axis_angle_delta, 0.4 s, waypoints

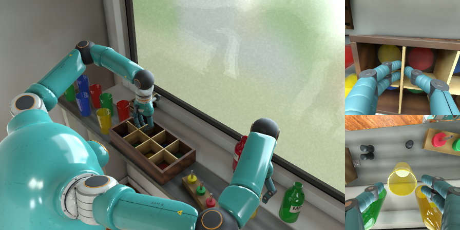R 454 -426 1062, 0 -1 -100, -5 100 -1, 69, tips 0 -44 146, 12 43 147, -12 43 147. L 404 81 1010, -2 10 -99, 7 -99 -10, 3, tips 0 11 145, 12 -9 146, -12 -9 146. Base. Camera -138 -776 1868, 49 61 -62, 77 -64 -1

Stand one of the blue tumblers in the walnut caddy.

right position: 0.0 0.0 -2.1; gripper: 7.0; thumb: 0.0 -0.1 0.0; index: 0.0 0.0 0.0; middle: 0.0 0.0 0.0
left position: 0.0 0.2 3.0; rotation: -0.31 -0.94 0.11 0.1; gripper: 4.8; thumb: 0.0 2.6 0.0; index: 0.0 -2.6 0.0; middle: 0.0 -2.4 0.0
base: 0.0 0.0 0.0
